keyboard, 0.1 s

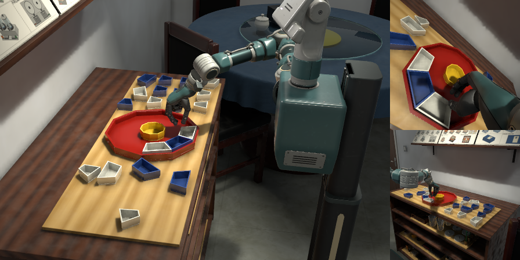R -30 856 1573, 9 100 -2, -99 9 12, 11, tips 15 34 124, 23 60 125, 6 60 125, -10 42 59, -22 40 53. Base. Camera 944, 1 49 87, 100 -3 0

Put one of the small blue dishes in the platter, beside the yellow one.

> a5 r2 w20 q1 j1 z2 thumb 0 -1 0 index 1 1 0
